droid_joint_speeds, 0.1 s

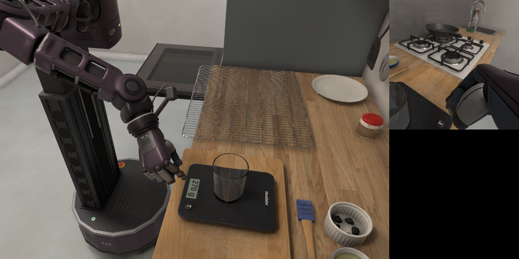R joints -10 108 -19 102 -140 42 -41, 463 -540 145, 53 7 -84, 20 -98 4, 0, tips 20 38 70, 15 40 105, 5 37 62, -8 33 57, -19 33 52. Torso joints 736. Camera 560 -942 604, -13 76 -63, 99 17 0

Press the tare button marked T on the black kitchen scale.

[-0.76, -0.55, 0.84, -0.17, -0.39, 0.19, -0.12, 1.00, 0.000, 0.000, 0.000, 0.000, 0.000, 0.000, 0.000, 0.000, 0.000, 0.000, 0.000, 0.000, 0.000, 0.000, 0.000, 0.000]
